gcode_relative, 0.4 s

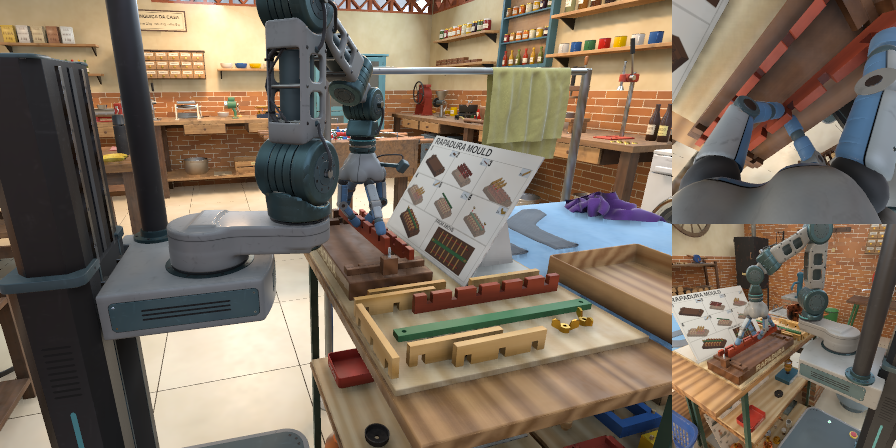R 394 147 894, 0 -1 -100, -100 -5 0, 5, tips 0 -12 156, 120 0 141, 0 12 157, -119 0 141. Base. Camera 123 -736 1187, 22 92 -31, 97 -23 -1

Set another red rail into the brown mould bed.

G91 G1 X-1.0 Y0.9 Z-10.3 A0.0 B0.0 C-0.5 S0.0
